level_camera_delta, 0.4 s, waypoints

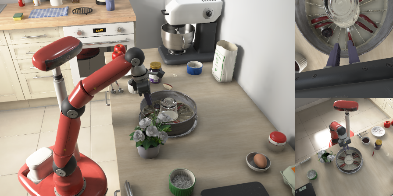R 1 705 985, 24 97 7, 5 6 -100, 19. Camera 1706, -1 58 82, 100 1 0

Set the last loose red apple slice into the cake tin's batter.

R532495636524542491503
